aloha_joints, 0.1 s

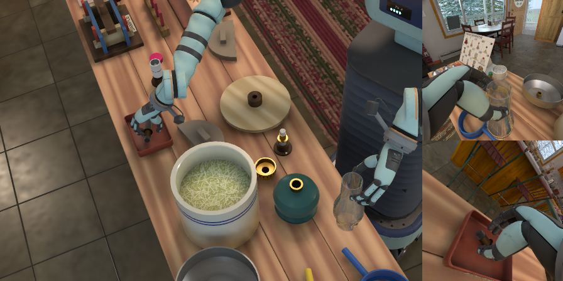R joints 65 57 -71 58 66 -66 92, 641 -451 54, -4 -5 -100, 73 -68 0, 33, tips 13 16 105, 18 62 105, 4 62 105. L joints 52 24 -9 114 149 128 -143, 595 164 314, 41 -49 -77, -76 -65 1, 36, tips 13 -14 104, 18 -63 105, 4 -61 105. Torso joints 242. Base. Camera 1182 441 1367, -38 -45 -81, -66 75 -10
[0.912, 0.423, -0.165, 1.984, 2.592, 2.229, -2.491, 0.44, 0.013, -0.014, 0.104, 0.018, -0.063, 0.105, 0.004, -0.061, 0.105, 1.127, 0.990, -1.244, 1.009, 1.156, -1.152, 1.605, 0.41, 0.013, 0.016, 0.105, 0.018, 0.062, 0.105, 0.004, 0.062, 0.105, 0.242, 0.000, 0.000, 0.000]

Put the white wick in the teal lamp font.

[0.916, 0.427, -0.166, 1.986, 2.592, 2.235, -2.492, 0.26, 0.014, -0.025, 0.102, 0.018, -0.056, 0.104, 0.004, -0.058, 0.104, 1.104, 1.136, -1.261, 1.316, 1.131, -1.148, 1.748, 0.42, 0.013, 0.016, 0.105, 0.018, 0.062, 0.105, 0.004, 0.063, 0.105, 0.241, 0.000, 0.000, 0.000]
